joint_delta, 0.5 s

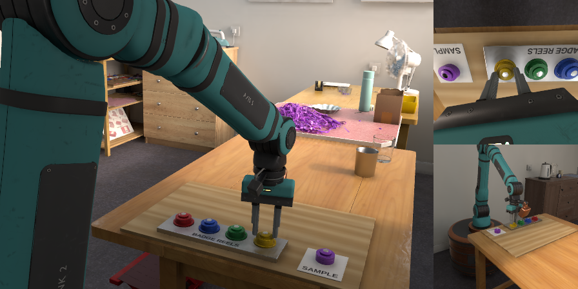R joints 21 6 115 0 59 -21, 625 -217 52, 0 0 -100, 0 100 0, 34. Camera -244 -292 508, 94 21 -29, 22 -97 3

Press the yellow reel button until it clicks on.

R501495494500512499471
